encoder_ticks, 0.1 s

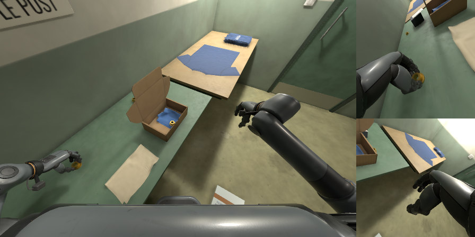R joints -6 56 -7 140 29 -82 50, 472 -295 236, 2 0 -100, 99 -14 2, 50, tips 17 13 124, 27 80 125, 6 80 124, -16 80 121. L joints -40 32 37 103 -103 62 127, 301 501 95, 1 -1 -100, -98 19 -1, 21, tips 17 -29 123, 25 -66 125, 6 -66 124, -14 -61 121. Torso joints 738. Base. Head 0 52. Camera 125 0 686, 61 0 -79, 0 -100 0
1984,2690,1964,3636,2378,1115,2612,50,17,13,124,27,80,125,6,80,124,-16,80,121,1596,2410,2474,3221,880,2753,3498,21,17,-29,123,25,-66,125,6,-66,124,-14,-61,121,738,0,0,2048,2048,2640

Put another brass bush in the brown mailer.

1982,2689,1964,3635,2377,1117,2612,50,17,13,124,26,80,125,6,80,124,-16,81,121,1615,2407,2429,3274,843,2762,3530,6,20,-49,116,24,-52,120,6,-59,121,-14,-62,121,739,0,0,2048,2049,2640
